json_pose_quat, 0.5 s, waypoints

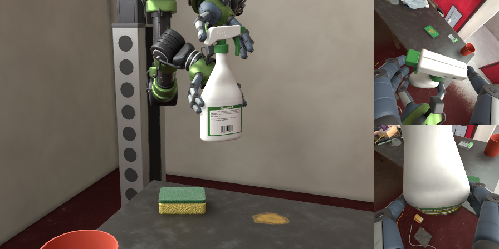R 397 -597 188, 54 -63 -56, -76 -65 0, 95, tips 0 -56 145, 12 56 147, -12 57 146. L 403 -594 330, 38 -68 -63, -69 -66 29, 106, tips 0 62 145, 12 -61 146, -12 -60 147. Camera 624 -1460 364, -33 91 -25, 94 34 0
{"right": {"position": [0.397, -0.597, 0.188], "rotation": [0.195, 0.802, -0.369, 0.427], "gripper": 0.095, "thumb": [0.000, -0.056, 0.145], "index": [0.012, 0.056, 0.147], "middle": [-0.012, 0.057, 0.146]}, "left": {"position": [0.403, -0.594, 0.330], "rotation": [0.285, 0.852, -0.296, 0.324], "gripper": 0.106, "thumb": [0.000, 0.062, 0.145], "index": [0.012, -0.061, 0.146], "middle": [-0.012, -0.060, 0.147]}}

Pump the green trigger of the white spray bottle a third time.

{"right": {"position": [0.397, -0.596, 0.190], "rotation": [0.195, 0.802, -0.369, 0.428], "gripper": 0.080, "thumb": [0.000, -0.029, 0.145], "index": [0.012, 0.035, 0.147], "middle": [-0.012, 0.035, 0.146]}, "left": {"position": [0.373, -0.541, 0.379], "gripper": 0.104, "index": [0.012, -0.060, 0.147], "middle": [-0.012, -0.059, 0.147]}}
